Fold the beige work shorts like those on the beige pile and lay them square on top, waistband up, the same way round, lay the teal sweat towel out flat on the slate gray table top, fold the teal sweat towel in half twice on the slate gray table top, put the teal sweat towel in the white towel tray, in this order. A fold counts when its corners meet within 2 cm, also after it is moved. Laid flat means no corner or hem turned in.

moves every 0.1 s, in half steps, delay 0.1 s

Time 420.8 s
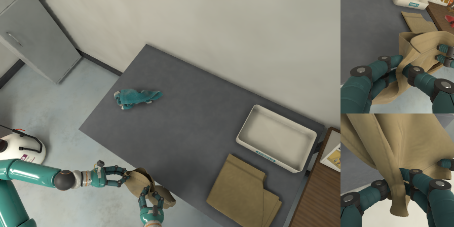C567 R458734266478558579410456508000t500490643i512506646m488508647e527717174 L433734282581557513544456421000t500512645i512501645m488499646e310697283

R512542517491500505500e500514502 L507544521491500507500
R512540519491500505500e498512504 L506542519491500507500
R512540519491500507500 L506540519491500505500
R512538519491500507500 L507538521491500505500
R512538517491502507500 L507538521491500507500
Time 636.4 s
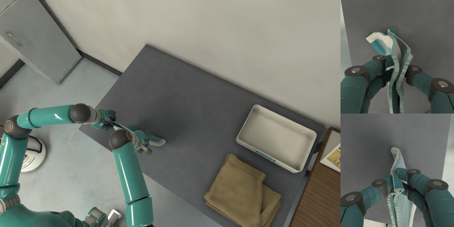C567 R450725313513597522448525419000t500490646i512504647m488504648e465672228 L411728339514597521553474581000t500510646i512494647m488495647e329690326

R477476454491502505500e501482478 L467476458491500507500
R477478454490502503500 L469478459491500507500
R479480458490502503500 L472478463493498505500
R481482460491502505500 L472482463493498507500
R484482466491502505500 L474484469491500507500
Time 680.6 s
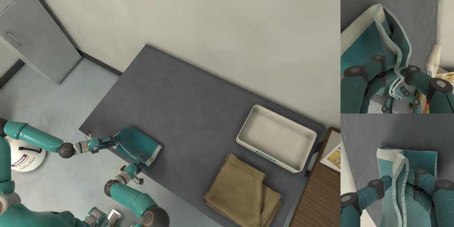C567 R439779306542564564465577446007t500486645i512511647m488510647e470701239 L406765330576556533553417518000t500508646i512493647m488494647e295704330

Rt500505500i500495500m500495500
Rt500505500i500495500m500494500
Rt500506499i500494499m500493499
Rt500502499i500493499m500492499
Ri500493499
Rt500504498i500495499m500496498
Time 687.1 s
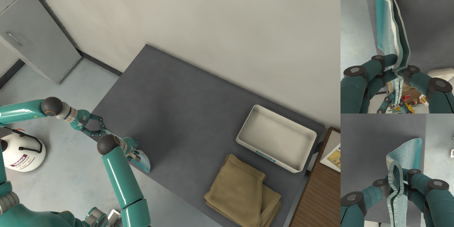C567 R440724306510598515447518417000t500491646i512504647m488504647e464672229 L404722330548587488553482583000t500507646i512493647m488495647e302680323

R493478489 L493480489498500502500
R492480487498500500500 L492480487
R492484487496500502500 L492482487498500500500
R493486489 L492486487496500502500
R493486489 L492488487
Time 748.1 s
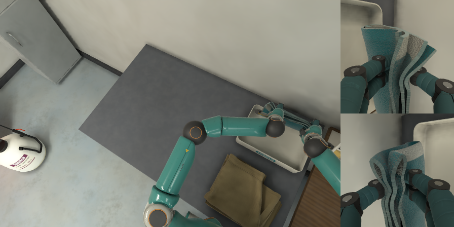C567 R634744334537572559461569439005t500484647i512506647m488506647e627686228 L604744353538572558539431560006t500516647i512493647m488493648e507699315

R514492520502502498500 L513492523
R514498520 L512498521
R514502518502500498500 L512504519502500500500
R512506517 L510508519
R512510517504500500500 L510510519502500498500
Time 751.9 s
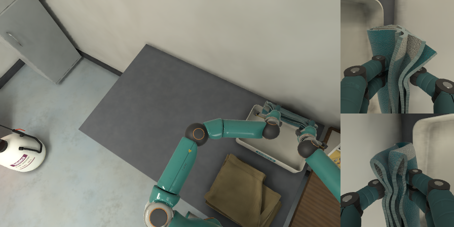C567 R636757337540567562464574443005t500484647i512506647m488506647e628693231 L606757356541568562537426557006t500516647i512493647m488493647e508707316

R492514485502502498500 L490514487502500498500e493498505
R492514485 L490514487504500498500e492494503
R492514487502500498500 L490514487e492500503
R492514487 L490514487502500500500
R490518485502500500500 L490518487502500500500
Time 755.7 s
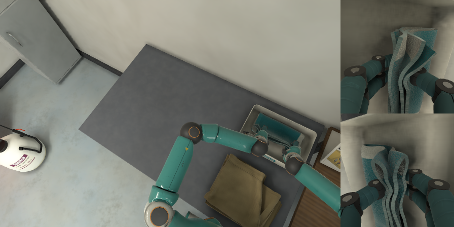C567 R623781317532581550456559432005t500484647i512506647m488507648e632697229 L594780337533580550544441568006t500516646i512493648m488493648e503712319

hold
L500502498498500502500
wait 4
R500500498
hold
R502500498
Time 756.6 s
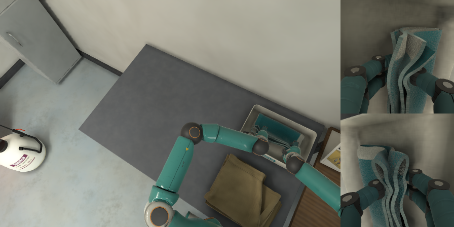C567 R623781317531582548456557431005t500484646i512507648m488507648e631697229 L593781336531582548545443569006t500516646i512493648m488493648e503712319

hold
hold
R500500500498500500500t500517493 L500500502498500500500
R502498502496500502500t500510495i500495496m500495496 L500498504496500502500t500490495i500505496m500505496
R503498506496502502500t500498498i500509499m500509499 L501498506t500502498i500491498m500491498
R505498505496502502500t500489499i500518499m500518499 L503498506496500502500t500511499i500482499m500482499
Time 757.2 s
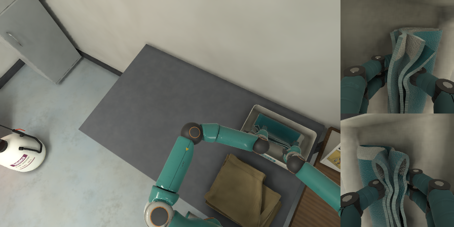C567 R624781317530583547455556430007t500484646i512509647m488509647e631697229 L594781337531583547545444569009t500516646i512490647m488490647e504712319

R505498505496500502500t500487500i500519500m500519500 L503498506496500502500t500513500i500482500m500482500
R503496506496500502500t500487500i500516499m500517499 L505498505496500502500t500512500i500485500m500484500
R501498506496500502500t500495500i500507500m500507500 L504498504496500502500t500505500i500494500m500494500
R503498506496500502500t500499500i500502500m500501500 L504498504494500503500t500501500
R505500507494500503500i500499500 L505498505494500503500t500499500i500501500
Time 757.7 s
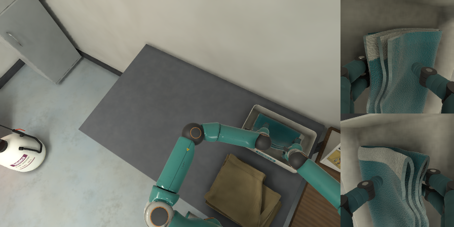C567 R625780318528586543453552428040t500471645i512528647m488528647e630697230 L595780338528586543547448572040t500529645i512473647m488472647e505712318

R505500507493500505500t500501500 L505500507493500505500m500501500
R505500505493500505500t500501500i500499500 L505500507493500505500
R505500505493500505500 L505500507493500505500
R503500506493500505500 L503500506493500505500
R503498506493500505500 L502500504493500505500
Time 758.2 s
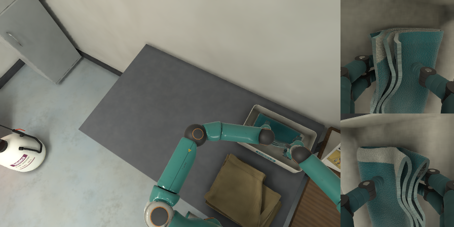C567 R626781320524590537451545425037t500472645i512527647m488527647e629698232 L596780340524590537549456575038t500528645i512473647m488473647e508713317

R502500504489500507500 L500500504489500507500
R502502502485500510500e490508515 L500502502487500510500
R502504502485500510500 L502504502485500510500
R500506502485500510500 L502506502485500510500
R500510500485500510500 L500510502485500510500
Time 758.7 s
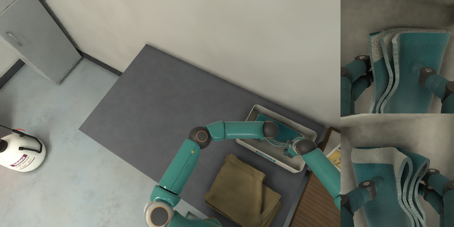C567 R626781321518595527448532421037t500472645i512527647m488527647e627700235 L596781340517595527552468579038t500528645i512473647m488473647e511714315

R500506502485500510500 L502508502485500510500
R502508502485500510500 L502508502485500510500
R500508502485500510500 L502506502485500510500
R500506502489500507500 L500506502489500507500
R498506502495500505500 L500506500494500503500
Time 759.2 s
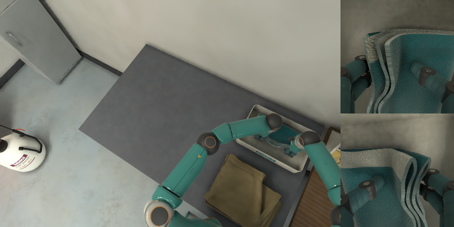C567 R626784321508599512446515417037t500472645i512527647m488527647e623707241 L596783340508599512554485583038t500528645i512473647m488473647e521719308

R500504500496500502500 L500506500496500502500
R500504500494500503500 L500504500494500503500
R500506500494500503500 L500504502494500503500
R500504502496500502500 L500504502496500504500t500499500
R500502500498500502500
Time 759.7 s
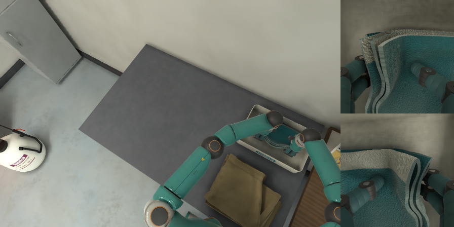C567 R626785321506600508446510416037t500472645i512527647m488527647e621709243 L596785341506600508554490583038t500528645i512473647m488473647e524720306

hold
L500502500
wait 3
Lt500499501
hold
hold
Lt500499500
Rt500494500i500506500m500506500 L500502500498500500500t500505500i500495500m500495500
R500500500498500500500t500484500i500514500m500514500 Lt500515499i500486500m500487500
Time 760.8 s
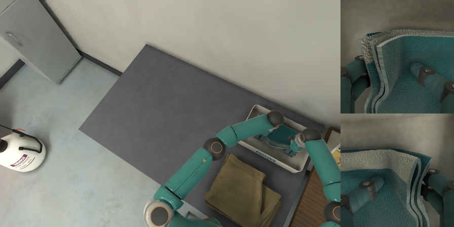C567 R626785321505600508446509416037t500472646i512527647m488527647e621710243 L596785340505600508555491583038t500528646i512473647m488473647e526721304

Rt500472499i500522500m500522500 L498502498498500500500t500527499i500479500m500479500
R498500498498500502500t500465497i500525500m500525500 L498500496498500502500t500536497i500475500m500475500
R498500496498500502500t500469496 L498500496t500532496
R500500496498500500500t500478495 L498500496498500502500t500523495
R498500496496500500500t500500501 L498500498496500500500
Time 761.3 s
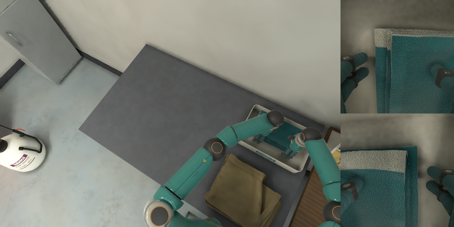C567 R626785320504600506446507416098t500437644i512552647m488552647e621710243 L596785340504600507555492583096t500561644i512448647m488448647e525721304

R498500496t500511503 L498500496496500500500t500504499
R498500496498500502500 L498500496t500490503
R498500496t500508502 L498500496498500502500t500486504
R498500496498500502500t500504501 L498500496t500486504
R498500496 L497500494t500490502
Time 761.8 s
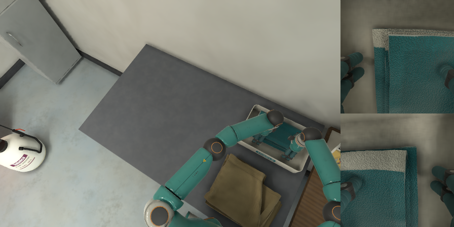C567 R625785319503600504446505416097t500441645i512556647m488556647e621710243 L595785339503600504555495584102t500563644i512445647m488444647e526721304

R498500496498500500500t500503500 L498500496498500500500t500492502
R498500496498500500500 L498500496496500502500t500494501
R498500496498500502500 L498500496
R498500496498500502500 L497500494
R498500496 L495500495498500500500
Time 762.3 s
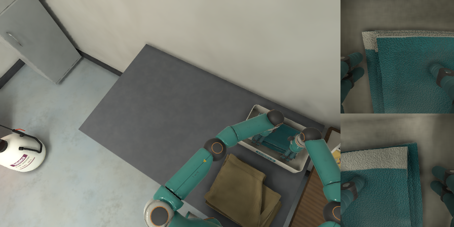C567 R624784318502600503446503416095t500444645i512556647m488556647e621710243 L594784338502600503555497584094t500555646i512445647m488444647e526721304

R498498496498500500500 Lt500499500
R498498496t500499500 L498500496498500502500
R498500498498500502500e495494507 L498502496496500502500
R500500498e496494504 Lt500500499
R498500498498500500500 L500500498
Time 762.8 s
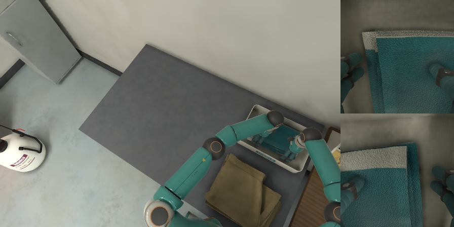C567 R624784317501600501446502416095t500443645i512556647m488556647e621709243 L594784337501600501555498584094t500555646i512445647m488444647e525720305

R500500498498500500500 L500500498498500502500
R500500500 Lt500500501
L500500500t500500501
hold
hold
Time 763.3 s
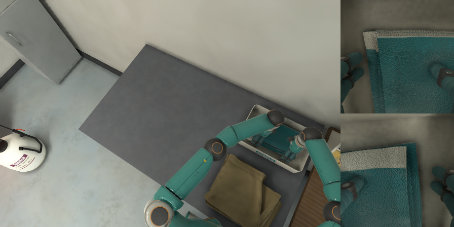C567 R624784317501600500446501416096t500443645i512556647m488556647e620709244 L593784336500600500555500584095t500557645i512445647m488444647e526721304

Rt500502500i500499500m500499500 L500502502t500498500i500501500m500501500
R502500502t500511500i500490500m500491500 L502502504t500495500i500505500m500504500
R503500506t500512500i500488500m500489500 L502502504
R503500506t500505500i500499500m500501500 L503502506500500500500i500505500m500504500
R502500504t500501500i500499500m500499500 L502502504t500497500i500503500m500504500
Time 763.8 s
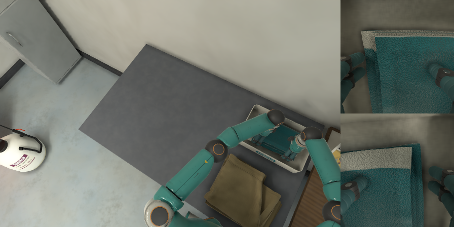C567 R624784317501600500446501416082t500450645i512549647m488550647e620709244 L594784337500600500555500584089t500554645i512448647m488447647e527721302

R502500504502500500500t500496500i500497500m500497500 L502502502502500500500
R503502506t500499500i500495500m500496500 L500502502t500502500m500500499
R505502507t500503500m500496500 L498502502502500498500t500498500i500504500m500503500
R503502506502500498500t500505500i500498500m500497500 Lt500499500i500501500m500501500
R502500504t500505500i500497500m500497500 Lt500496500i500504500m500504500
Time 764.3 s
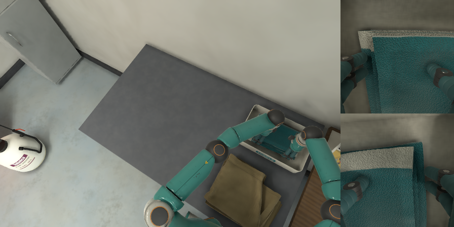C567 R625784319501600501446501416078t500451646i512545647m488547647e619710245 L594784338501600502555498584084t500552645i512451647m488450646e527721303

R502500502504500498500t500501500i500499500 L500504498502500500500t500499500i500499500m500499500
R502504500506500497500t500501500i500497500m500498500 L500504498504500498500m500499500
R500504498506500497500t500507500i500493500m500493500 L500504500504500498500
R500504498505500495500t500512499i500489499m500490499 L500504500504500498500
R500502500505500495500t500509499i500492499m500492499 L500504498506500497500
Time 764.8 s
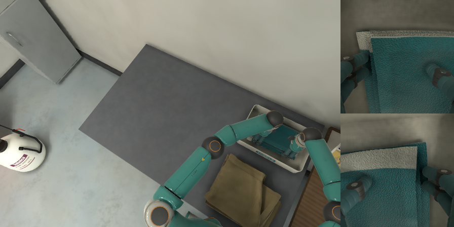C567 R625785319503600505446506416070t500455646i512542647m488543647e621709243 L594785338503600505555494584081t500550645i512452647m488451647e524720306

R500502500506500497500t500506499i500494499m500494499 L498504498504500496500
R500502500t500504500i500495500m500495500 L498504498502500498500
Rt500502500 Li500499500
hold
Rt500501500
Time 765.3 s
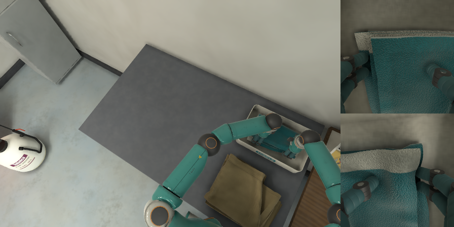C567 R625785319505599509446510417049t500465645i512531646m488533646e623708242 L594785338505600508554491583082t500550645i512452647m488451647e520720309

Lt500500501
R500500498t500498500i500503500m500502500
R498500496t500493501i500509501m500508501 Li500498500
R498500496t500490501i500513501m500511501
R495502495t500491500i500512500m500510500
R495502493t500493500i500508500m500507500
R497500494t500495499i500506499m500505499 Lt500500499
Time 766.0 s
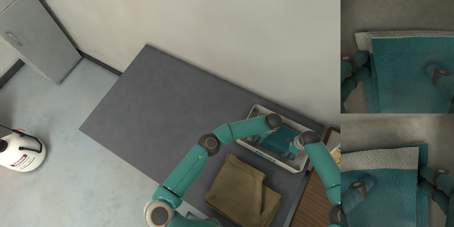C567 R624785318505599509446510417069t500456646i512542647m488542647e624707240 L594785338505600508554491583082t500550646i512451647m488451647e520720309

R498500496t500496500
R498502496t500498500
Ri500500501m500499500
R500500500t500503500i500497500m500497500
Rt500508500i500494500m500494500
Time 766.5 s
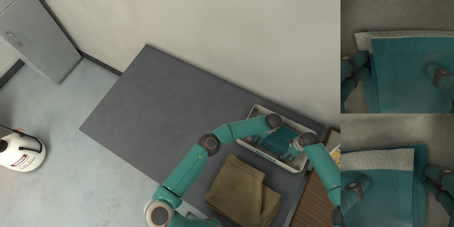C567 R624785317505599509446510417077t500452645i512546646m488546646e624706240 L594785338505600508554491583083t500550645i512451647m488451647e520720309

Rt500511500i500492500m500492500 Lt500499500
Rt500510500i500492500m500493500
Rm500495500
Rt500505500i500495500m500496500
Rm500496500
